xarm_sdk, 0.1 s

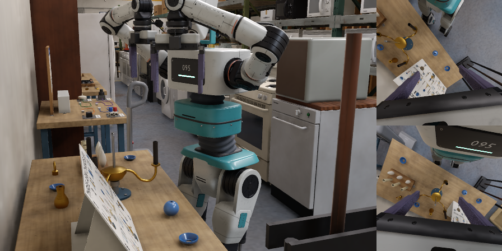R 298 -72 448, 0 0 -100, 0 100 0, 128. L 376 240 436, 0 0 -100, -63 78 0, 128. Base. Camera 1129 1210 597, -62 -76 -22, -77 63 0
right.set_servo_cartesian([297.9, -71.9, 447.7, 179.9, 0.2, -180.0])
right.set_gripper_position(850)
left.set_servo_cartesian([375.9, 239.8, 435.8, 179.9, 0.2, -141.0])
left.set_gripper_position(850)
base.move(0.0, 0.0, 0.0)

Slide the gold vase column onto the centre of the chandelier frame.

right.set_servo_cartesian([326.0, -75.2, 419.5, 180.2, 1.1, -180.7])
right.set_gripper_position(584)
left.set_servo_cartesian([376.1, 239.7, 435.7, 179.9, 0.2, -141.0])
base.move(-0.3, -0.1, 0.0)
